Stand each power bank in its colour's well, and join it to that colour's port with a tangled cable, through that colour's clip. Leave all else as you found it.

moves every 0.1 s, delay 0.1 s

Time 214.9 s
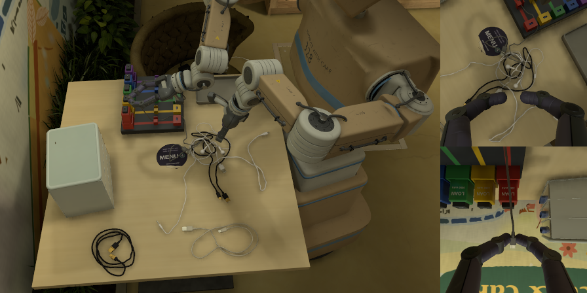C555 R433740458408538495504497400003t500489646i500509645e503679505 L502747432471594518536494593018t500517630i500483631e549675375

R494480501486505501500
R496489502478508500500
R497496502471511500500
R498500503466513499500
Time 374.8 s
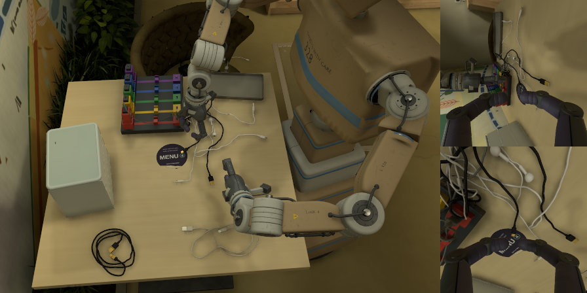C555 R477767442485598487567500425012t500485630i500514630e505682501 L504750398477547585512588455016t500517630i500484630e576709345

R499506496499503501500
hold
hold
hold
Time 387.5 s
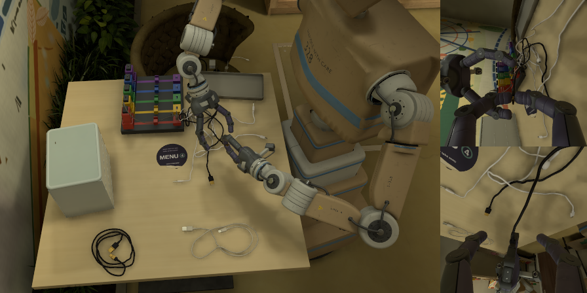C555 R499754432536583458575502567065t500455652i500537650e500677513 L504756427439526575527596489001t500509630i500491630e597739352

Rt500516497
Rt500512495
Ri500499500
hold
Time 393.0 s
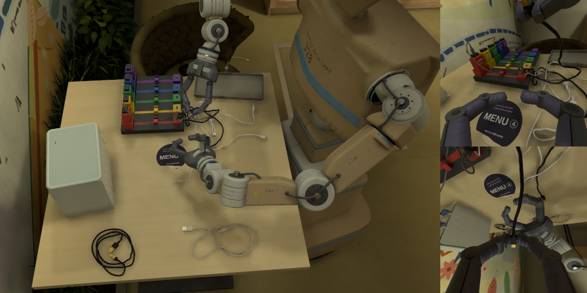C555 R478736445467567434590500456004t500489645i500510646e495678544 L472762436454530584589509545019t500518630i500483631e560731373

R477493526499533501500 L494502503503498494500
R477498528500533501500
R477502528501533500500e505487468
R477506527501531499500e509482464
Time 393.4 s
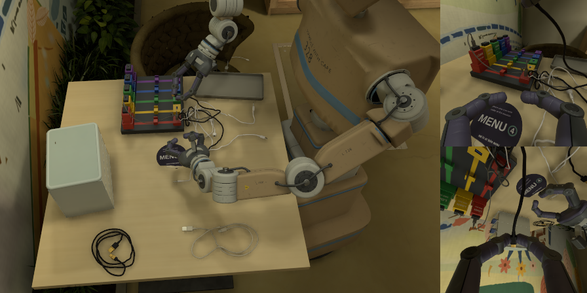C555 R467734457439566455559499419004t500489645i500510646e497671539 L469764438455531584588499547019t500518630i500483631e554726380

R478512524502527498500e509486467
R478517521503524496500t500535476i500450455e504500475
R479523517503519494500e499513481
R480527513502515493500e497517487
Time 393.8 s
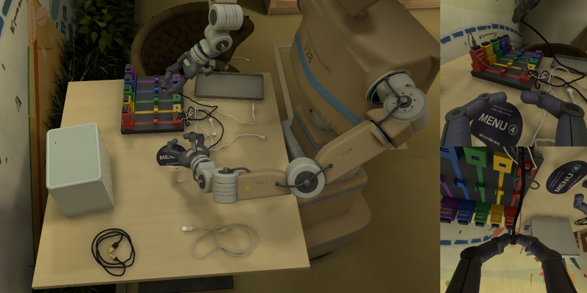C555 R457741468430570483523499403004t500489645i500510646e499667527 L469764438455531584588500547019t500518630i500483631e554726379

R482527510502511493500
R483527507502508492500
R485526504501505492500
R487526503501503493500 L502498501
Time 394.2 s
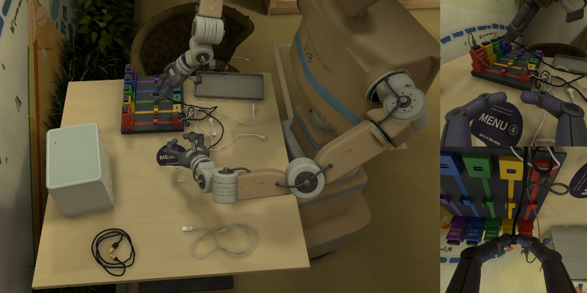C555 R449752472436577495509500400004t500489645i500510646e497674523 L469764438455531584588500547019t500518630i500483631e554726379

R489522502500501495500
R491519501500500496500
R494512501500500498500
R497507501
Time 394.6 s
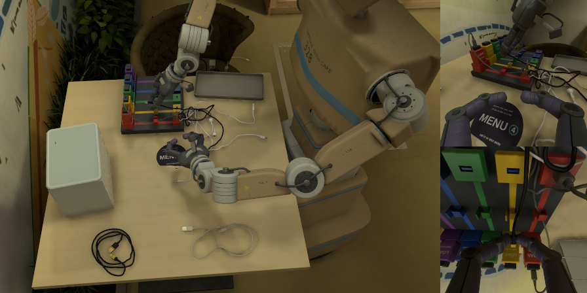C555 R444763473443582497506500400004t500489645i500510646e496682522 L469764438455531584588500547019t500518630i500483631e554726380

hold
R500500501500500500500
R501498500
hold
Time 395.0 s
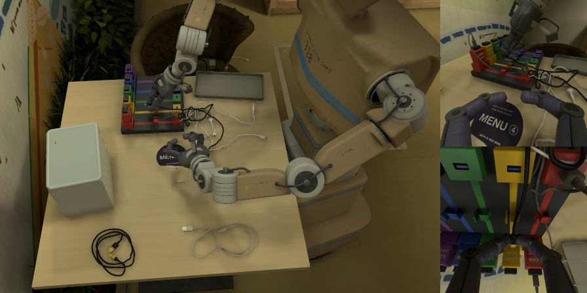C555 R442765473444583497506500400004t500489645i500510646e496683521 L469764438455531584588500547019t500518630i500483631e554726379

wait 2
L503498501
R502498500 L504497501
L504497500
hold
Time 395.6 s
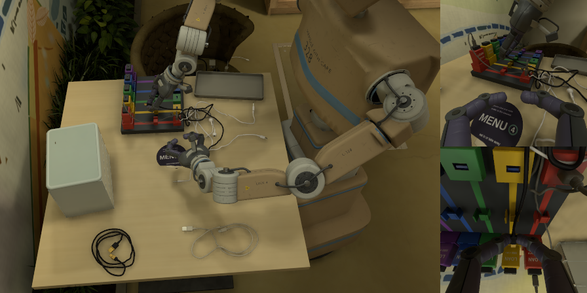C555 R443765473444583497506500400004t500489645i500510646e496683521 L469764438455531584588500547019t500518630i500483631e554726379

R501499500
hold
R501499501500499501500
R502499500501495503500
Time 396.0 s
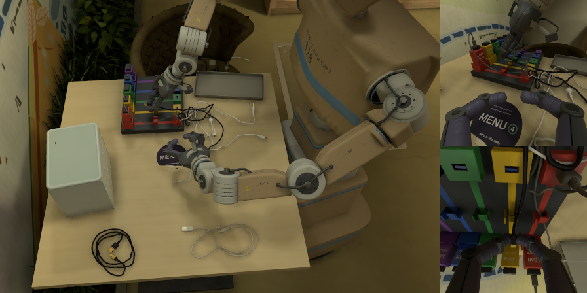C555 R443765472444583497506500400004t500489645i500510646e496683521 L469764437455531584588500547019t500518630i500483631e555726379

R502500500501491505500
R501501500501489507500
R501501500501489507500
R502500500501490506500
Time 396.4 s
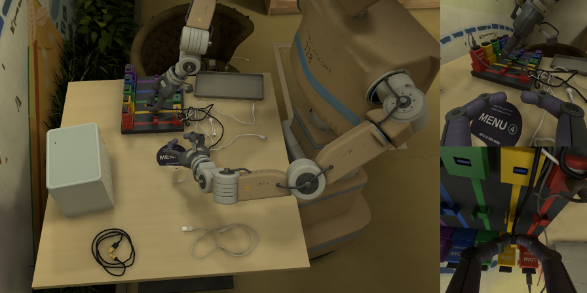C555 R443765472440580493515502401004t500489645i500510646e495683524 L469764437455531584588500547019t500518630i500483631e555726379

R501501501501493504500e500498504
R500503502
R500504503
R500503505
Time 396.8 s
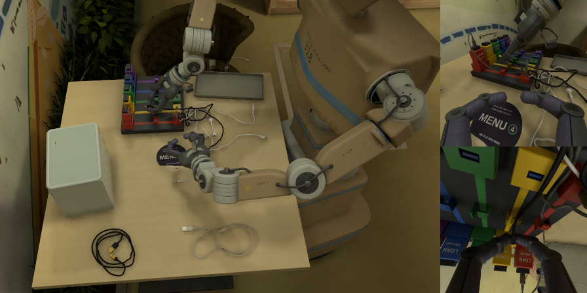C555 R442767472435575486527506404004t500489645i500510646e495683527 L469764437455531584588500547019t500518630i500483631e555726379

R500501505
R500499504
R500500502
R500501501
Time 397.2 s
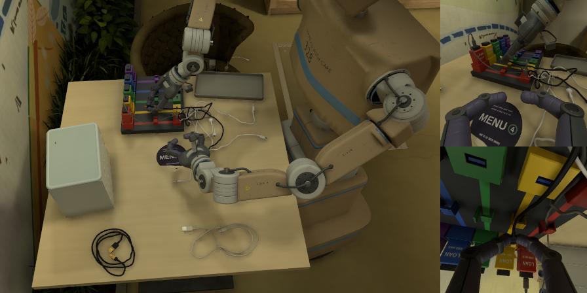C555 R442768474436575486527506404004t500489645i500510646e495683528 L469764438455531584588500547019t500518630i500483631e555726379

R501502500
R501503500t500535477i500450454
R500503500500502501500
R500504501500506500500
